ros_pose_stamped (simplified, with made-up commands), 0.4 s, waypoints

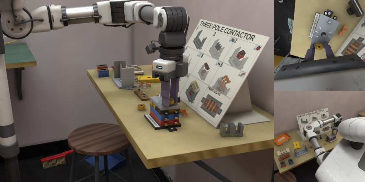R 468 -507 82, 0 0 -100, 97 24 0, 32. Base. Camera -180 -1173 424, 59 74 -32, 78 -62 0
pose: {position: {x: 0.4680, y: -0.5071, z: 0.0816}, orientation: {x: -0.618, y: -0.786, z: 0.000, w: 0.003}}
gripper: {position: 0.0319}
base: {forward: 0.0000, left: 0.0000, turn_left: 0.000}

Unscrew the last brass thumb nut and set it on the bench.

pose: {position: {x: 0.4677, y: -0.5069, z: 0.0814}, orientation: {x: -0.699, y: -0.715, z: 0.004, w: 0.001}}
base: {forward: 0.0000, left: 0.0001, turn_left: 0.000}
